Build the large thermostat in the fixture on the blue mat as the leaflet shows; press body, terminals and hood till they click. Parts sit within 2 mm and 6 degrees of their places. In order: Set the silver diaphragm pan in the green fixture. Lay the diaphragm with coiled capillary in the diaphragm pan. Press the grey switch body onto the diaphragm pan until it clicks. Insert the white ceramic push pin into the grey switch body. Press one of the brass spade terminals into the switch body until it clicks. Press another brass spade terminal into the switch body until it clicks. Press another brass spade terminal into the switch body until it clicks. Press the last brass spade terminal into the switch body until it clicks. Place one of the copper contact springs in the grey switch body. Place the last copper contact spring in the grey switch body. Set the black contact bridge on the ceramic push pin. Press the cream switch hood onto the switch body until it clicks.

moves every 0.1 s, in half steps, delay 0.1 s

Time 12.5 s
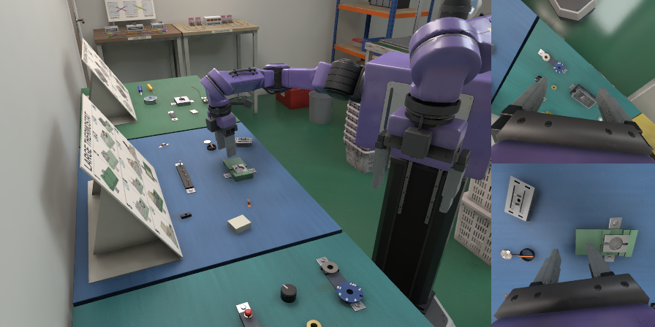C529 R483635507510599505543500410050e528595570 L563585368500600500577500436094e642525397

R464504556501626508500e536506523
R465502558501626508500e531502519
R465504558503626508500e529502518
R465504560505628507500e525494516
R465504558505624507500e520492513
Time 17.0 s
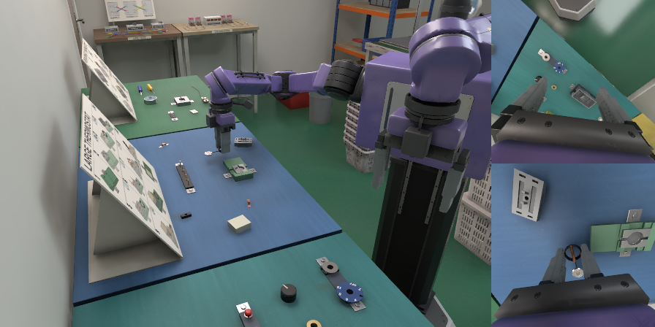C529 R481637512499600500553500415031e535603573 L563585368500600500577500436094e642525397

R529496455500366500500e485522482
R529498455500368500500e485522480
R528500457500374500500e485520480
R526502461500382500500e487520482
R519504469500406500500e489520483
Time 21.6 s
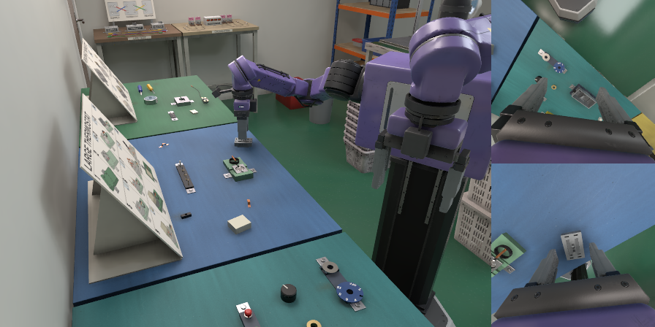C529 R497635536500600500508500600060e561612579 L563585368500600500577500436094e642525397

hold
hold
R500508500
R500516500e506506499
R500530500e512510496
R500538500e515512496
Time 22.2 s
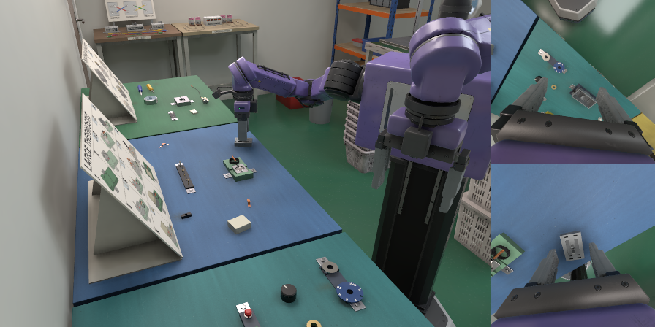C529 R497636536500600500508500600060e562613579 L563585368500600500577500436094e642525397

R502538500e515512496
R500532500e514508498
Re508500501
R500510500
hold
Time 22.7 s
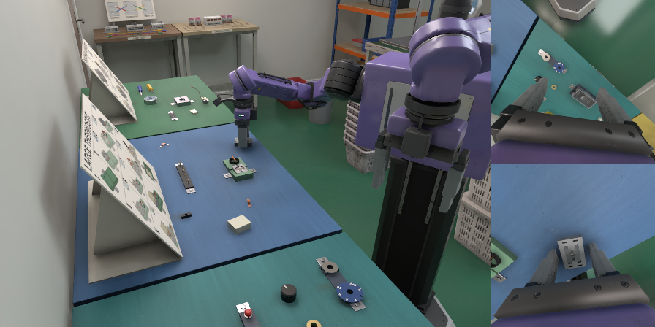C529 R497642536500600500508500600060e564614578 L563585368500600500577500436094e642525397

hold
hold
R500500500500500500460e501494504
R500500500500500500460e501490506
R500500500500500500460e501486508
R500500502500500500490
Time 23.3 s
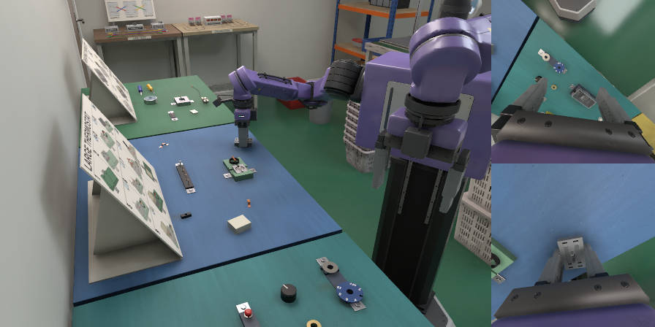C529 R497643536500600500508500600040e564614579 L563585368500600500577500436094e642525397

R500500500500500500490
R500500500500500500490
hold
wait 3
R500490498
R499478492500506502500e492468513
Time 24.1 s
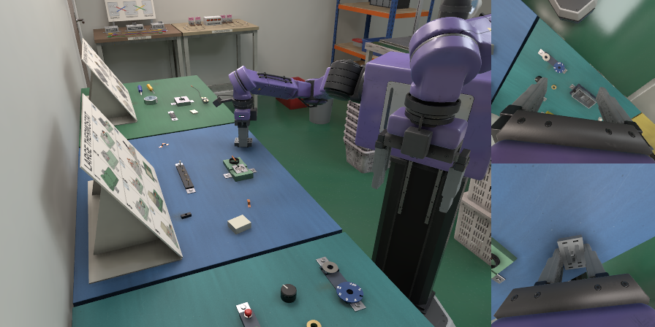C529 R497643536500600500508500600040e565612579 L563585368500600500577500436094e642525397

R497464470500520502500e473436520
R496456438500540500500e447420521
R494456396500566500500e413408512
R491462364500588500500e379410491
R489470340500604500500e360422473
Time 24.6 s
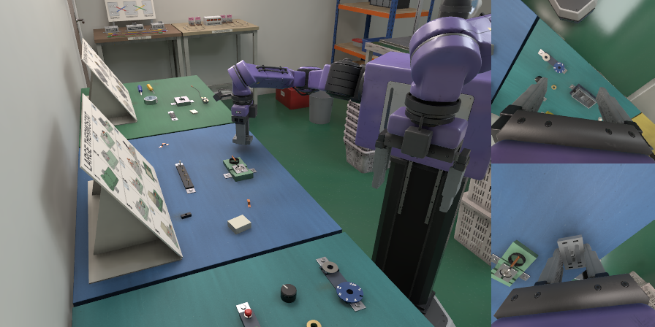C529 R496636526500600500531500595040e558601582 L563585368500600500577500436094e642525397

R490474332498610500500e348428447
R490480334498610500500e351442430
R492488345498602500500
R495506377496580501500
R497522415498556500500
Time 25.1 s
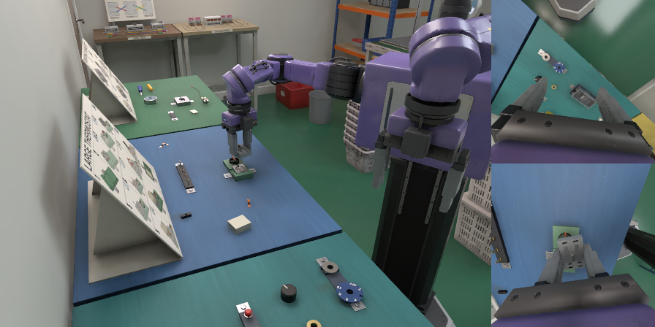C529 R494632495500600501585499552040e530587573 L563585368500600500577500436094e642525397

R497532454498532500500
R497530480
R497522494
hold
hold
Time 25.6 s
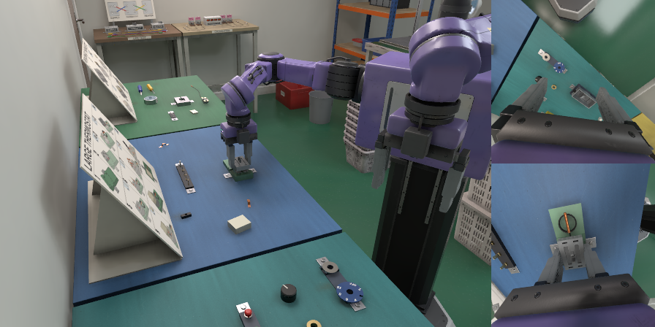C529 R494637487500600500594500535040e521585566 L563585368500600500577500436094e642525397

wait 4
R502502498
R501504496
R501508496
R500508498
R500506500
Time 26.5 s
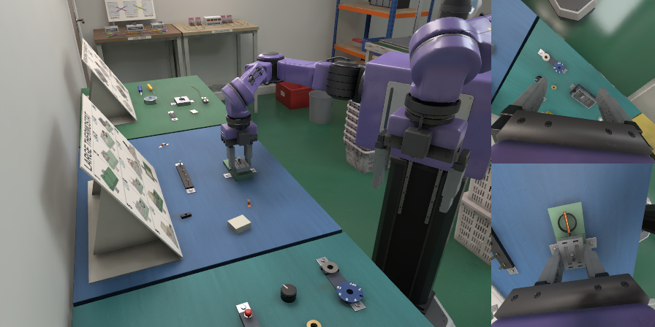C529 R494638486500600500594500535040e521585566 L563585368500600500577500436094e642525397

hold
hold
R502506500
R500512500
R500520500
R500526500500500500500
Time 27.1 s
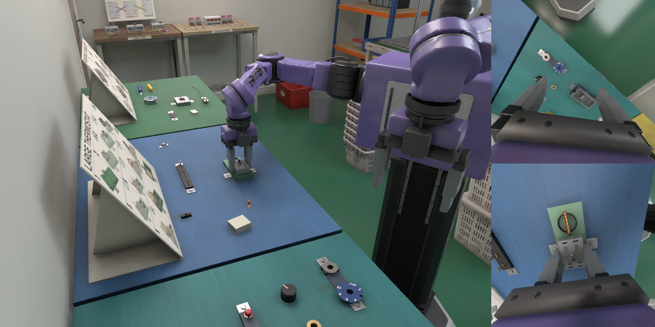C529 R494638486500600500594500535040e521585566 L563585368500600500577500436094e642525397

R500528500
hold
hold
hold
hold
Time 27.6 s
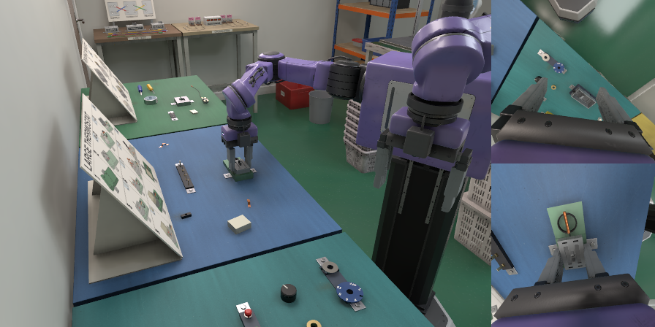C529 R494639486499600500594501535040e521585566 L564585368500600500577500436094e642525397

R500514500
R500504500
R500502500
R500500500500500500510
hold
hold
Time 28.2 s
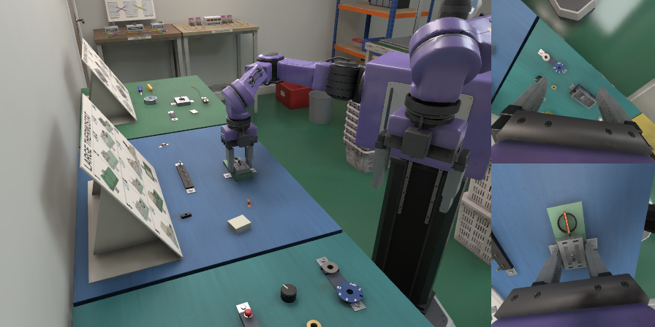C529 R494639486500600500594500535050e521585566 L563585368500600500577500436094e642525397

R500498500
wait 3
R500490500
R500476500
R500452500
R496434501
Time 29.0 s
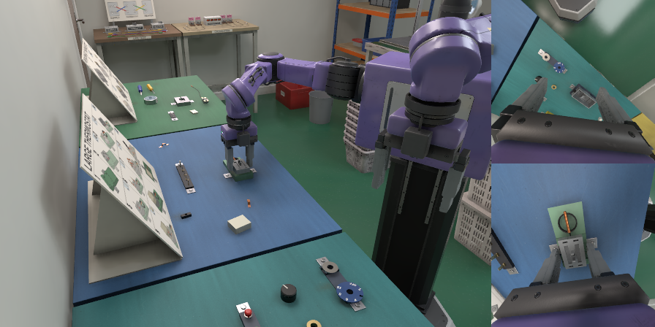C529 R494638486500600500594501535050e521585566 L563585368500600500577500436094e642525397

R478432503
R453442507500500500468
R413470514
R380496521
R352516525
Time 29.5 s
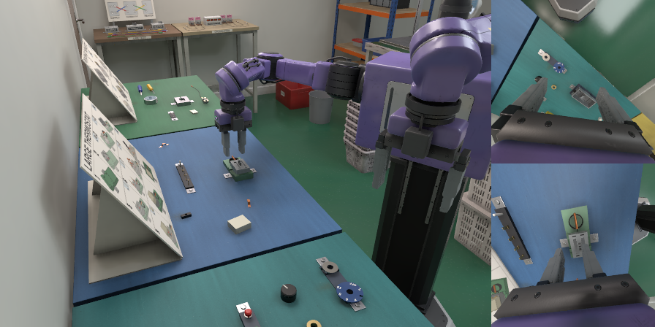C529 R488626487500600500594501535020e520584564 L563585368500600500577500436094e642525397

R340526527500502500500
R344534526
R356538525
R386544522
R420544517
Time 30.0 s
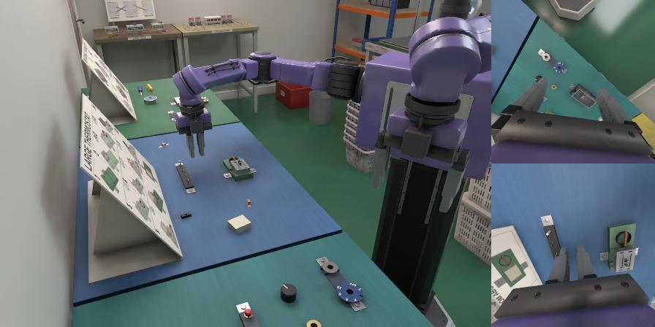C529 R459631492501600500594499534018e513582556 L563585368500600500577500436094e642525397

R455538509
R479528505
hold
R498506500
hold
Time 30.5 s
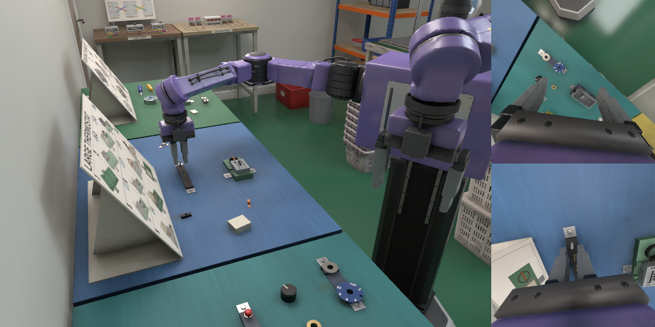C529 R449637494500600500594500534018e510581552 L563585368500600500577500436094e642525397

hold
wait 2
R500502500502500500482
hold
hold
R500500502500500500500
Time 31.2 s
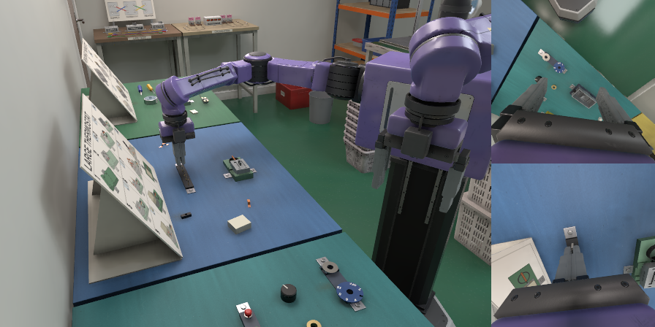C529 R449638494500600500594500534003e509581551 L563585368500600500577500436094e642525397

hold
R500490502
R500478500
R506458499
R519442495
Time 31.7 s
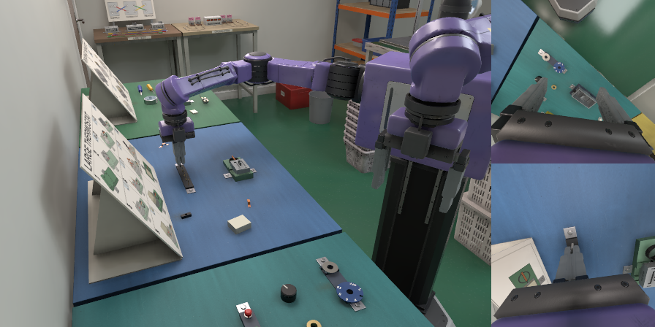C529 R449637494500600500594500534002e510581552 L563585368500600500577500436094e642525397

R549442488
R582450483
R618468476
R643480471
R659488467
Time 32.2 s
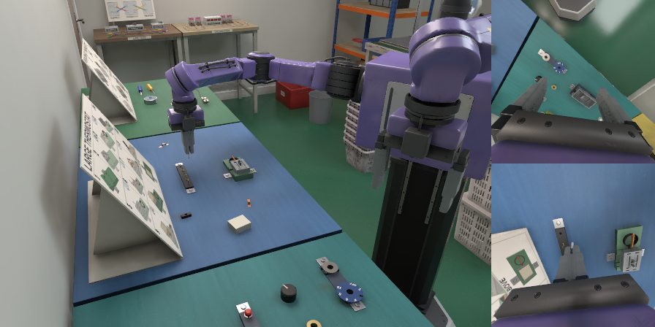C529 R459627492499600500594501534002e512582556 L563585368500600500577500436094e642525397

R663492466
R649498471
R626502476
R589506484
R555508489
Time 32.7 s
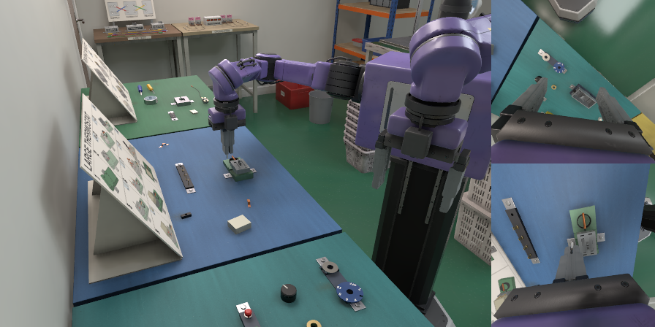C529 R488626486499600500594501534002e518584563 L563585368500600500577500436094e642525397

hold
hold
hold
hold
hold
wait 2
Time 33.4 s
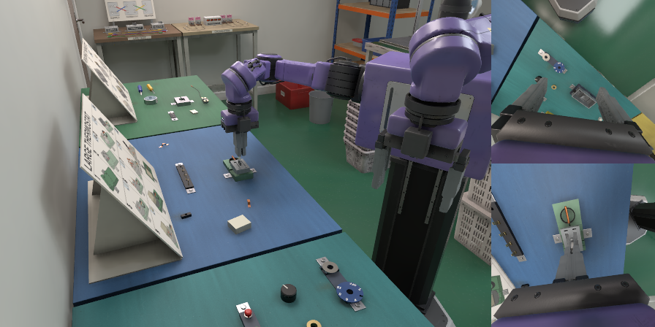C529 R495627485500600500594500534002e519585564 L563585368500600500577500436094e642525397

R500504500e501496504
R500508500e503496506
R500514500e503496504
R500520500e503498506
R500520500
R500516500
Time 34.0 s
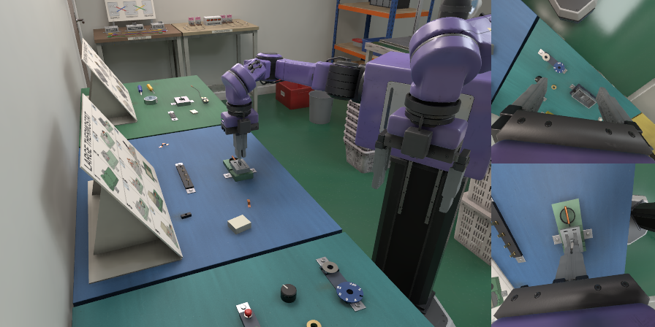C529 R495628485500600500594500534002e519584564 L563585368500600500577500436094e642525397

hold
R500504500
hold
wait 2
R502504500
R502510500
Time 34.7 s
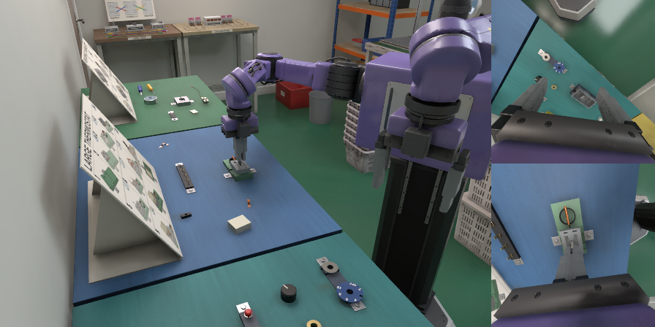C529 R495630485500600500594500534002e520584564 L563585368500600500577500436094e642525397

R502514500
R500514500
R500510500
R500506500498500500510
R500504500498500500509
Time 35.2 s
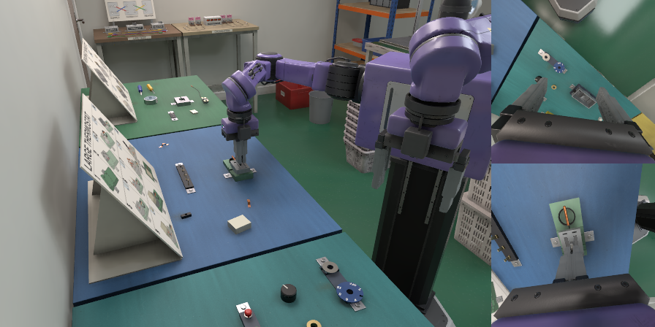C529 R495633485500600500594500534002e520584564 L563585368500600500577500436094e642525397

hold
hold
hold
hold
hold
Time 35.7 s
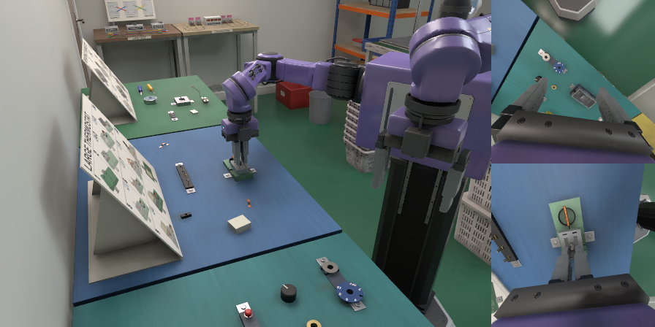C529 R495633485500600499594500534011e520584565 L563585368500600500577500436094e642525397

hold
hold
hold
hold
hold
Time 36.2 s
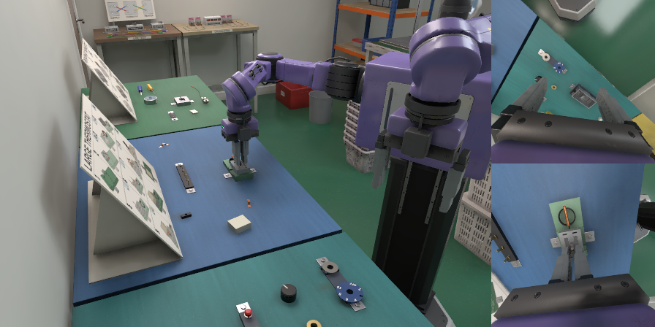C529 R495633485500600499594500534011e520584565 L563585368500600500577500436094e642525397

hold
hold
hold
R500490500
R496480499
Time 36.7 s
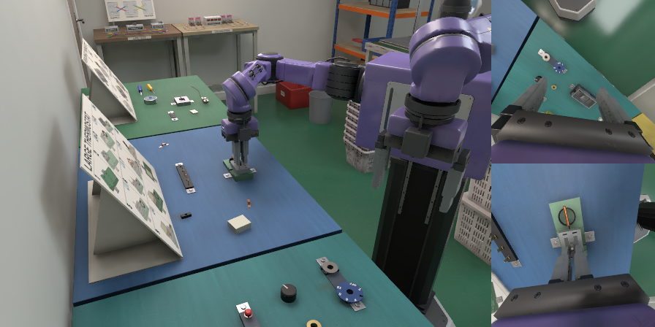C529 R495633485500600499594500534011e520584565 L563585368500600500577500436094e642525397

R478470491
R456468479500500500504
R421480462
R391498448
R367516438502500500500
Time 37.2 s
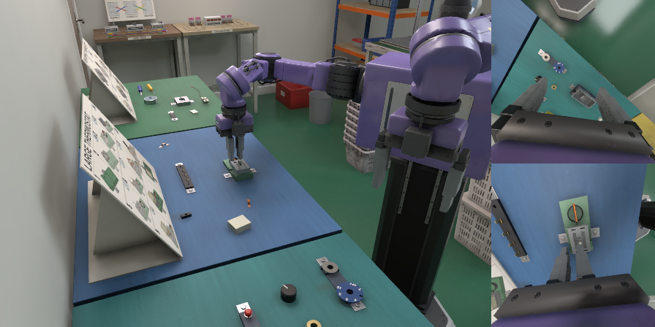C529 R489629482500600499594500534015e517583561 L563585368500600500577500436094e642525397

R356526433
R367534438
R388542447
R423548463
R454552479
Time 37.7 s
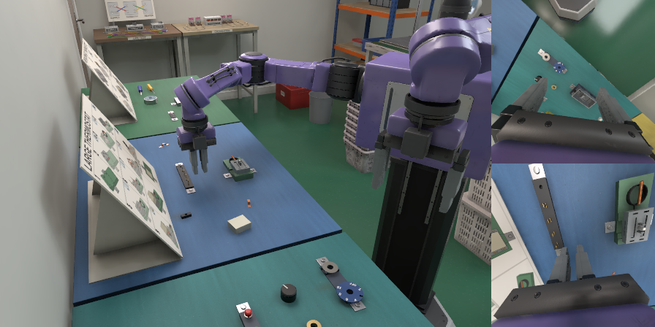C529 R464633470501600501594499534015e505580543 L563585368500600500577500436094e642525397

R478542491
R491530497
R498516500
hold
hold
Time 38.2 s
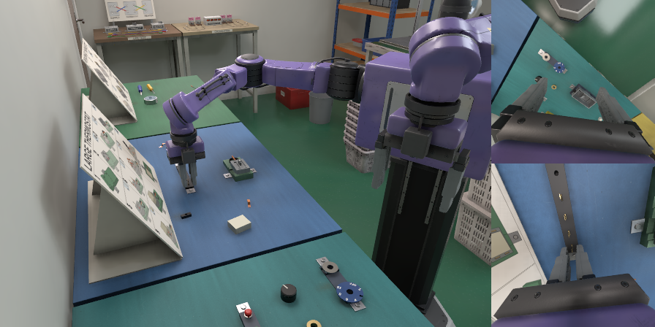C529 R458641467500600500594499534015e503580538 L563585368500600500577500436094e642525397

hold
R500500500
hold
hold
R500500500500500500484
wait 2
